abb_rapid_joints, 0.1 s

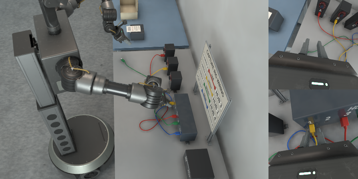R joints 79 31 -117 95 -47 -51 -16, 614 -278 823, 62 -18 -76, -29 -96 0, 25. L joints 105 31 -124 134 -61 -48 -2, 511 208 979, 63 -9 -77, -14 -99 0, 28. Torso joints 775. Base. Camera 68 -1086 2139, 22 59 -78, 94 -35 0
T_ROB_R: MoveAbsJ [79.3,31.1,-117.5,95.2,-47.0,-51.2,-16.2], vmax, fine, tool0;
T_ROB_R: g_MoveTo 24.7;
T_ROB_L: MoveAbsJ [104.6,30.6,-124.4,133.5,-60.7,-47.8,-1.6], vmax, fine, tool0;
T_ROB_L: g_MoveTo 27.7;
Set_torso [775.5];
Set_base [0.0,0.0,0.0];

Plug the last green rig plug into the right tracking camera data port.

T_ROB_R: MoveAbsJ [79.7,31.1,-117.3,96.3,-48.5,-51.6,-14.8], vmax, fine, tool0;
T_ROB_R: g_MoveTo 29.7;
T_ROB_L: MoveAbsJ [104.3,31.2,-124.2,133.5,-60.2,-47.8,-3.3], vmax, fine, tool0;
Set_base [-0.1,0.0,0.0];
